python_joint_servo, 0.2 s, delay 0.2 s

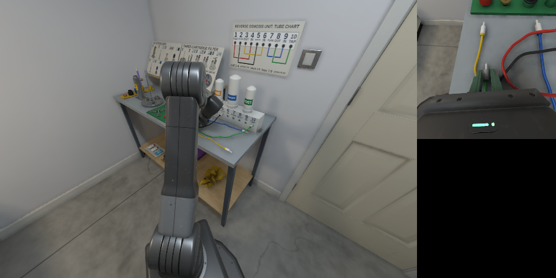R joints 30 41 68 41 62 -84, 629 -234 22, 49 38 -78, 61 -80 0, 18. Torso joints 279. Camera -89 -34 512, 72 -30 -62, -38 -92 0
arm.servo_j([0.517, 0.708, 1.181, 0.711, 1.075, -1.460])
arm.gripper.move(0.018)
torso.move(0.279)

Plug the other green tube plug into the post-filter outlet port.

arm.servo_j([0.521, 0.716, 1.183, 0.715, 1.071, -1.470])
arm.gripper.move(0.000)
